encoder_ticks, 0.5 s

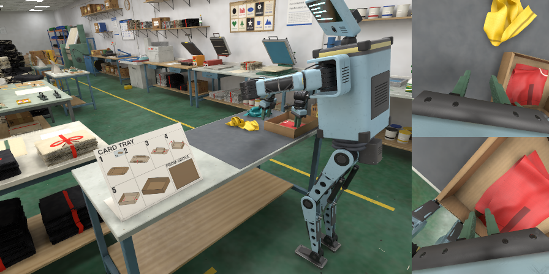R joints 80 19 -104 117 -118 81 43, 279 -30 861, 1 2 -100, 87 -50 0, 21. L joints 89 43 -95 121 65 -76 80, 402 149 943, 20 -8 -98, -1 -100 8, 44. Torso joints 505. Base. Camera -527 1404 1474, 71 -58 -40, -65 -76 -5
2960,2267,865,3384,707,2966,2534,21,3058,2542,963,3422,2786,1182,2962,44,505,0,0,2048

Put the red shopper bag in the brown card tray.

2911,2307,929,3408,689,3002,2880,32,3060,2543,964,3424,2786,1181,2963,44,505,0,0,2048
